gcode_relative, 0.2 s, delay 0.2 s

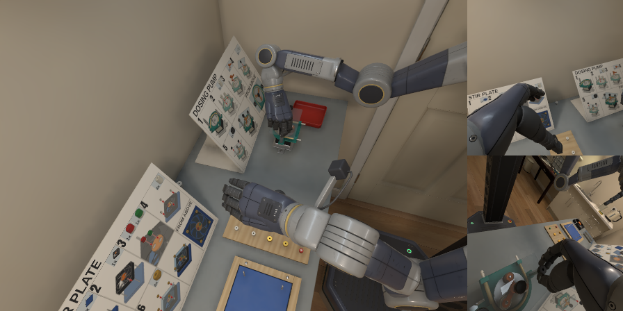R 561 -145 934, 0 1 -100, -57 82 1, 12, tips 15 32 124, 24 59 125, 7 60 125, -10 42 56, -22 42 51. L 522 194 1107, 30 -47 -83, -95 -11 -29, 96, tips 15 12 123, 21 -106 124, 4 -106 125, -13 -107 122, -28 -104 102. Base. Camera 416 454 1635, 30 -51 -81, -92 -38 -9

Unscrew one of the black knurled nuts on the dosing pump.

T1 G91 G1 X-0.6 Y0.0 Z0.3 A0.0 B0.2 C-10.3 S15.9
T1 M100 (thumb) 0.1 -5.1 1.0
T1 M100 (index) 0.3 4.8 1.4
T1 M100 (middle) 0.5 4.3 1.3
T1 M100 (ring) 0.2 -1.0 0.0
T2 G91 G1 X0.0 Y-0.3 Z0.1
